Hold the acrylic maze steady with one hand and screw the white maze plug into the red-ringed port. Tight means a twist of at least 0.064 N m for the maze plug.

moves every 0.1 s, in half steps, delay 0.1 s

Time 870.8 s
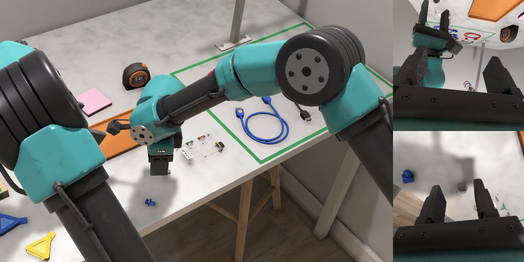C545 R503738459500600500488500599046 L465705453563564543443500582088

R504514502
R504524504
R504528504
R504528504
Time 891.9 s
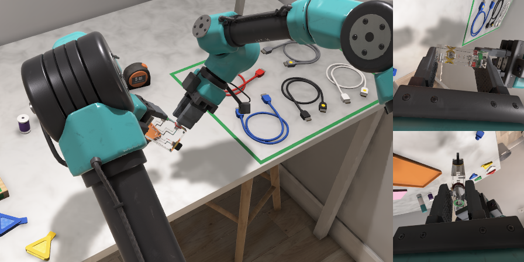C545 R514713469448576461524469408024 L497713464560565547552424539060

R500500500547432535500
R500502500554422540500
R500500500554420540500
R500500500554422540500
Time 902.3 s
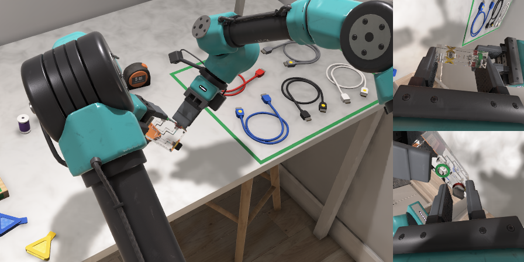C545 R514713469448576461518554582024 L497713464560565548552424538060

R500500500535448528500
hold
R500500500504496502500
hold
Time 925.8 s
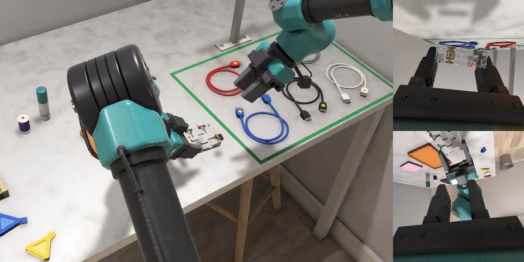C545 R547698479439576479535502406030 L519735474564563545450489586060

L508536501491490493500
L502524500
L502516500
L500510500500500498500
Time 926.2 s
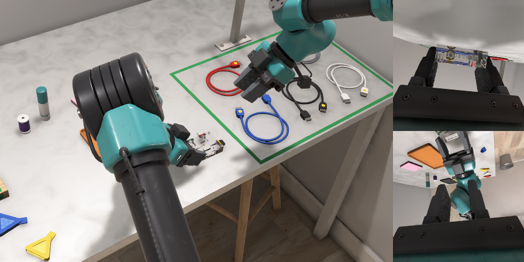C545 R547698479439576479535502406030 L522743475564563545443500582060

L500506500
L500502500500500500500
hold
hold
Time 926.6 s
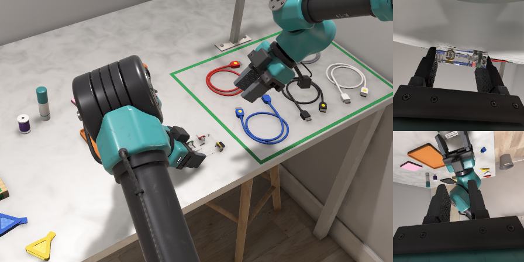C545 R547698479439576479535502406030 L522744475564562545443500582060

hold
L500502500
L500504500
L500500500
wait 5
L500500500500500500518
hold
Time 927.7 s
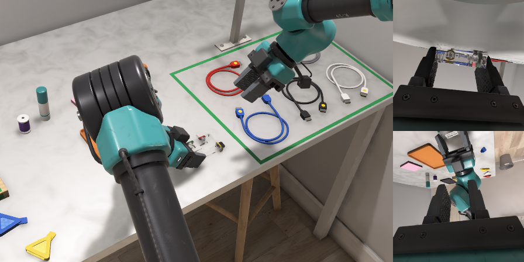C545 R547698479439576479535502406030 L522744475564562545443500582060

hold
hold
hold
L498492500
L496482498
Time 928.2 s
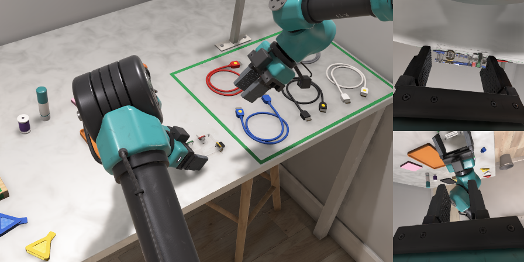C545 R547698479439576479535502406030 L522744475564562545443500582078

L491466493
L485450490502498502500
L475434485504498502500
L470422483506496501500
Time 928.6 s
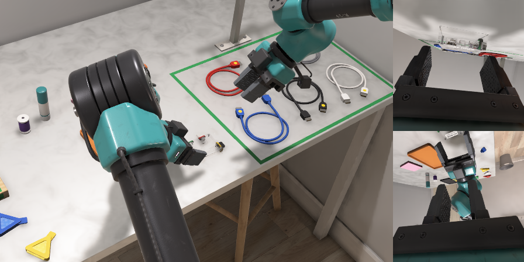C545 R547698479439576479535502406030 L520737474563562545442499582078

L466418480508496501500
L466422478508496503500
L474438481508496503500
L483458488
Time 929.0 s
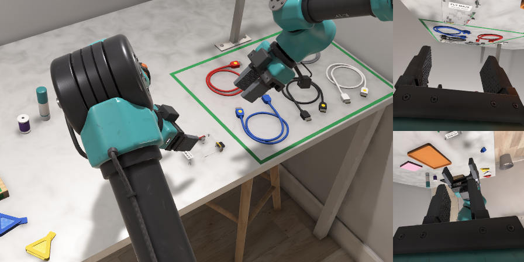C545 R547698479439576479535502406030 L513720470561561551440494580078

L490478495502500500500
hold
hold
L500500500
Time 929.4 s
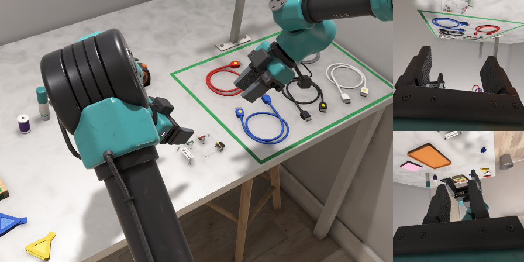C545 R547698479439576479535502406030 L510715468560560553439492579078

hold
hold
hold
hold
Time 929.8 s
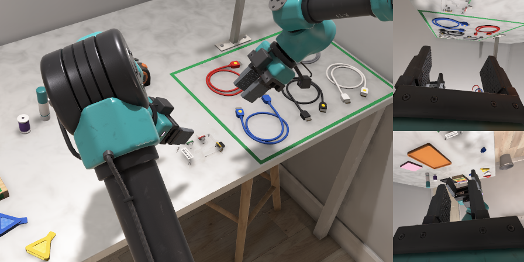C545 R547698479439576479535502406030 L510715468560560553439492579078

hold
hold
hold
hold
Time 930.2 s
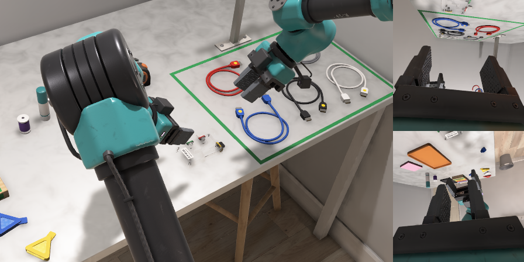C545 R547698479439576479535502406030 L510715468560560553439492579078

done
